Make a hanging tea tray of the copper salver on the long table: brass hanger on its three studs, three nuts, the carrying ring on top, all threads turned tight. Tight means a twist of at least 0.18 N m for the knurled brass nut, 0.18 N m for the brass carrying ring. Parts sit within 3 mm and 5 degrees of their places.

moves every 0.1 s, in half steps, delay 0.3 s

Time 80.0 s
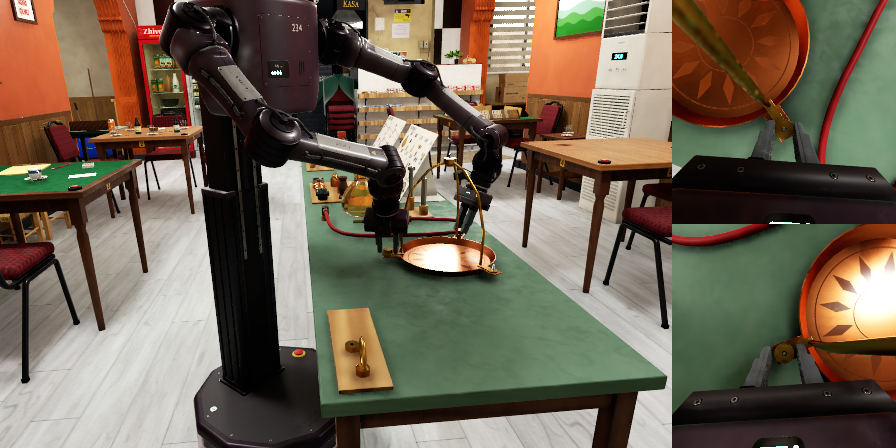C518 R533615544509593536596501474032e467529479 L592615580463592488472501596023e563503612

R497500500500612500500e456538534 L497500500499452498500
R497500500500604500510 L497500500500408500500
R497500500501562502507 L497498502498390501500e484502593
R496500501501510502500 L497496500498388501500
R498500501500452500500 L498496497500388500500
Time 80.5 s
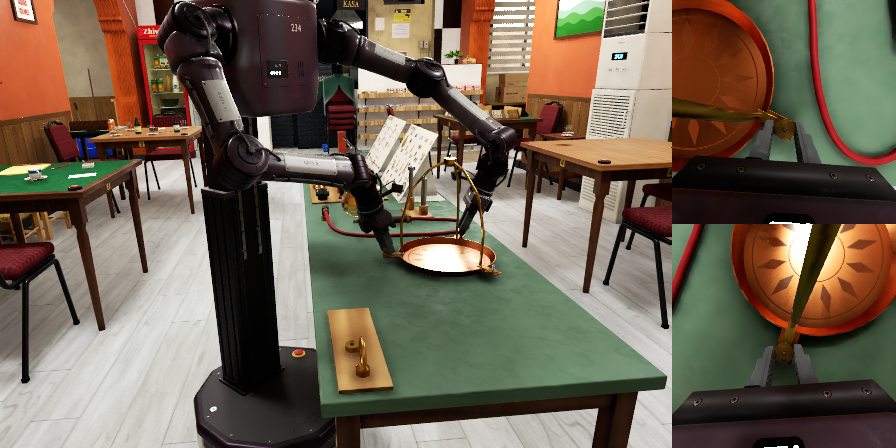C518 R534615543536593512532500405025e450541482 L592616580463593501504501600033e565503604

R497500502500408500500e533470464 L499496496500386500500
R496498498500392500500 L500496497498386501500
R496498498501390502500 L502496499498388501500
R498498501501390502500 L500496500498388501500e474474548
R497498500501398502468 L499498498497388500500
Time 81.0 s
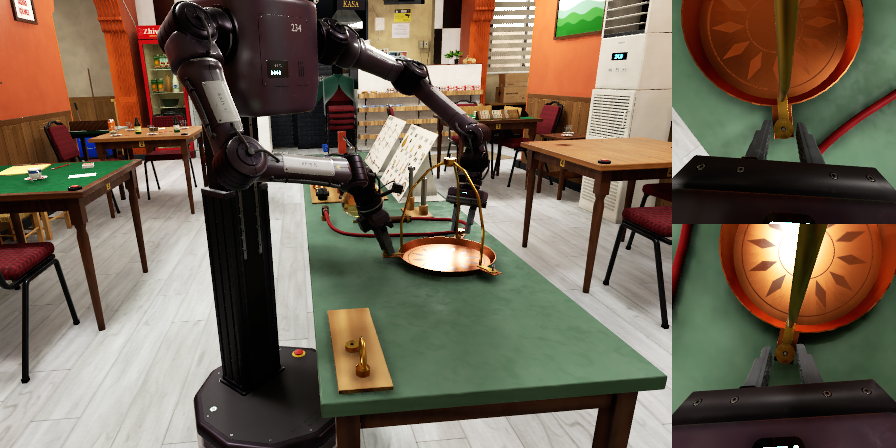C518 R533615544532593518551499414032e454538479 L592616580484593466409500542032e554501637

R497496500501440502500 L497498500500388500500
R496496501500492500500 L497496500500398500468
R498498501502548499500 L497496500499440498500
R498498501500590500500 L494498499498490501500
R498498501500610500500e434544503 L496498501500544500500
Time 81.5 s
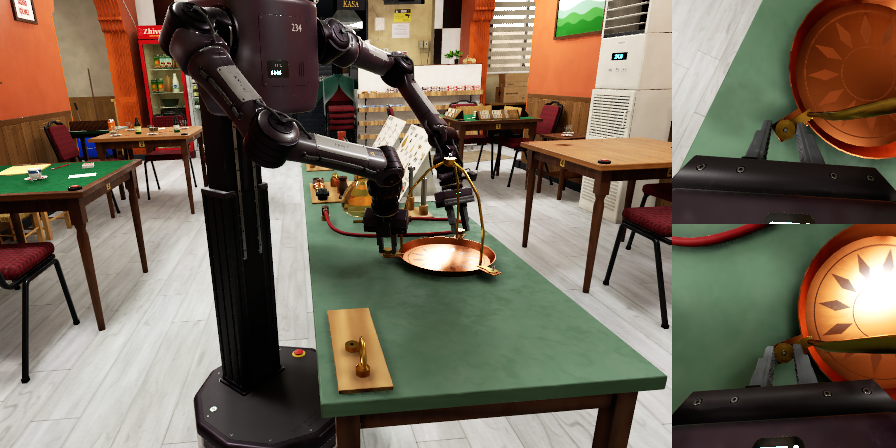C518 R533615544509593536597501475024e467529479 L593616580519593468414499449032e549496645

R500498500500614500500 L497498502502584499500
R500498500500612500500 L498498501499598498500
R499498498500606500510 L498498501499600498500
R498498497500564500509 L498498501500600497500
R496498498500512500500 L497498502500602497500
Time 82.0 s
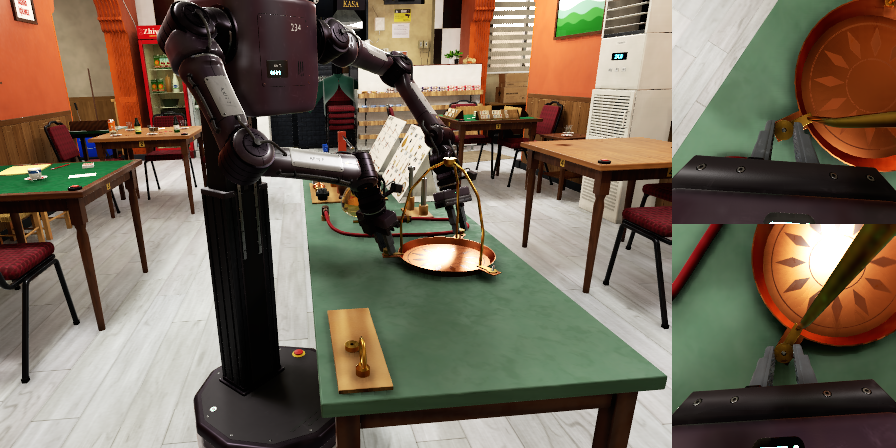C518 R533615544532593519552500415023e453538480 L592616579517592466411499455023e549497645

R497498500502454499500e514486476 L498500501500602497500e539520429
R499498498502410499500 L497500500502600496500
R499498498501394502500 L497500500502602496500
R496498501501390502500 L498498501500596497500
R495498504500388500500 L500498500499560498500
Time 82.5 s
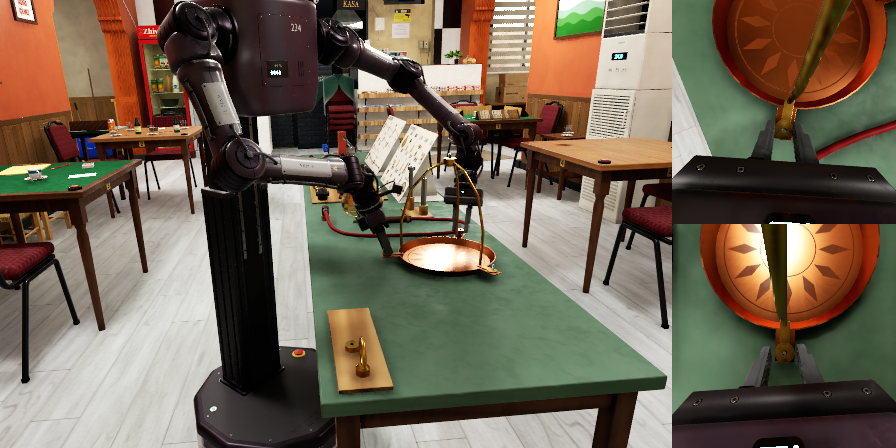C518 R534615544537593508522500403033e449542483 L592616580481592465412500548023e556502634

R496498501500398500468 L499498498499522498500
R496496501501442502500
hold
hold
R497496500500550500500e469518489 L496498501500544497500
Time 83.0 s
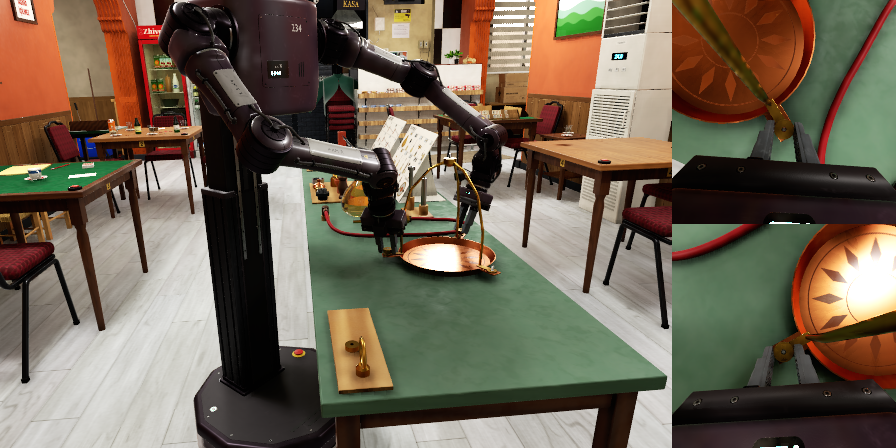C518 R533616544512593536595500469025e465530479 L592616580465592483458500591024e562504616

R499496498499596498500 L496498501500580497500
R500496497500610500500 L494498499502558499500
R500496497500612500500 L497498500499522498500
R500496500500614500500
R499496498500604500510 L498498501500500500500
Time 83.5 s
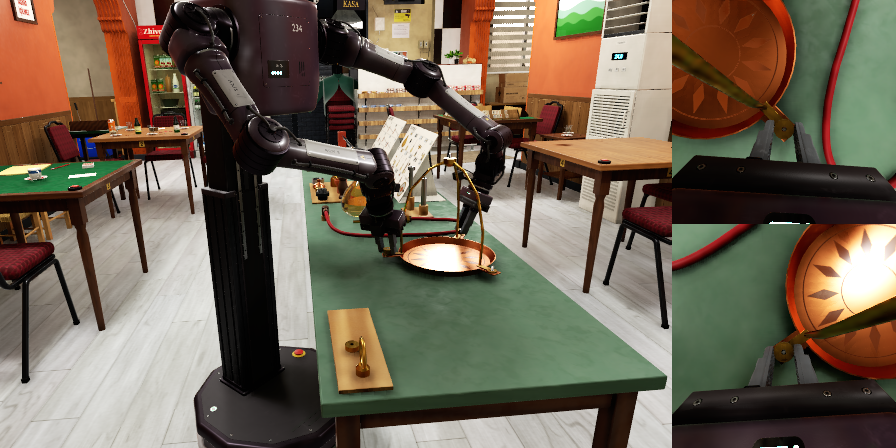C518 R533616544524593528576500435025e456536478 L592616580462593496492501600025e565504606

R497496500502562499507
R497496500502510499500
R497498500500452500500e517484477
R500500500500410500500
R497500500501392502500
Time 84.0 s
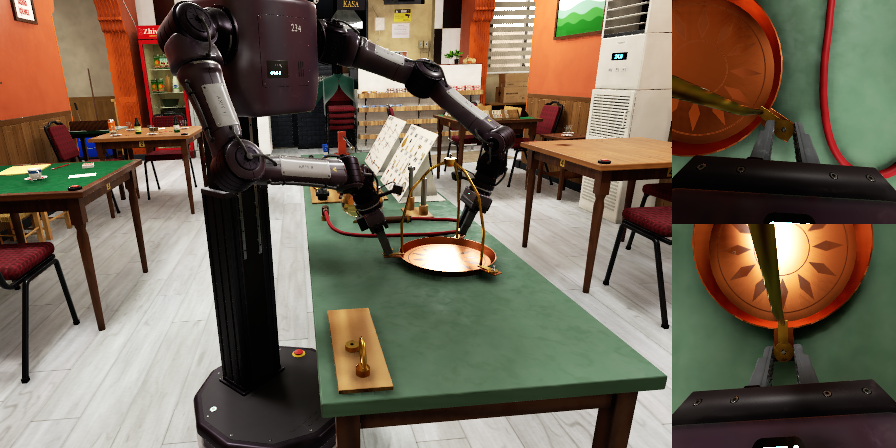C518 R534615544537593502506500400031e448543485 L592616580462593497497501600024e565504605

R496500501501388502500
R495498504501388502500e578446493
R496498501501398502468
R496496498500440500500
hold
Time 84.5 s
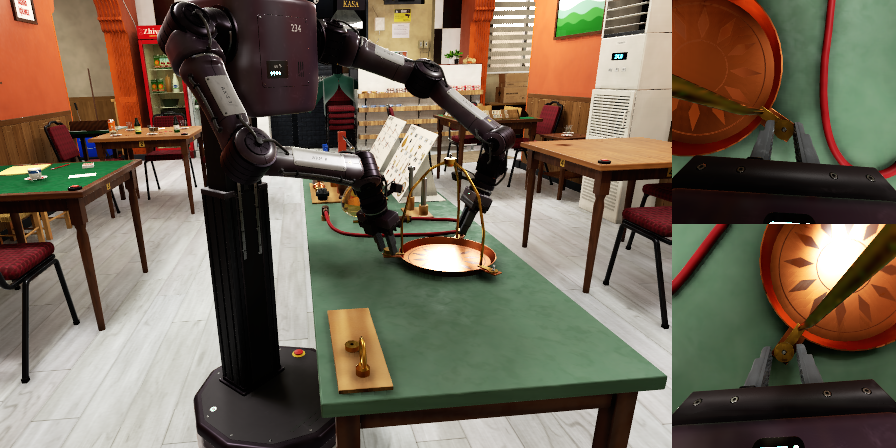C518 R533616544525593528575500434032e457535478 L592616580462593498497501600024e565504606

R494498502500500500500
hold
hold
R496498501500548500500 L496498501500526497500
R496498501500594500500 L497498502500550497500
